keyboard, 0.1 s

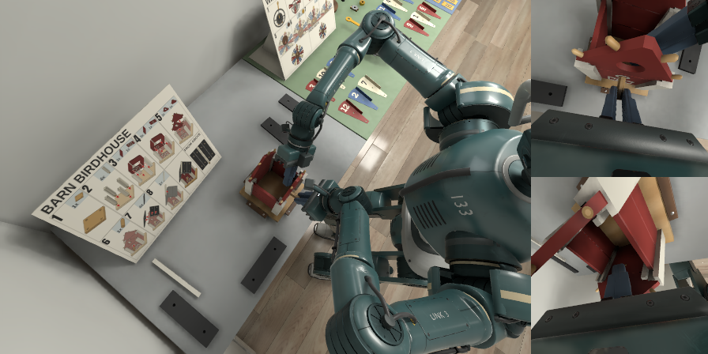R 138 702 273, -11 83 -54, 81 39 44, 0. L 180 724 227, -40 87 30, 60 0 80, 11. Base. Camera 819, 9 92 37, 99 -10 0

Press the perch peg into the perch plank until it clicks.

R> d4 r12 w5 L> x11
